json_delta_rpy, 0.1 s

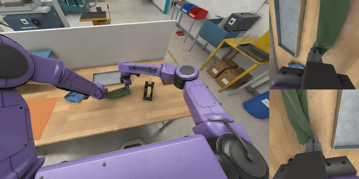R 561 -29 41, 0 0 -100, 99 15 0, 7. L 526 155 50, 50 4 -87, -86 -7 -50, 4. Base. Head -10 55. Camera 121 -12 626, 56 -10 -82, -17 -98 0

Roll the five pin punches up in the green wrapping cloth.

{"right": {"position": {"x": 1.3, "y": 2.1, "z": -1.0}, "grip": 0.07}, "left": {"grip": 0.00}}
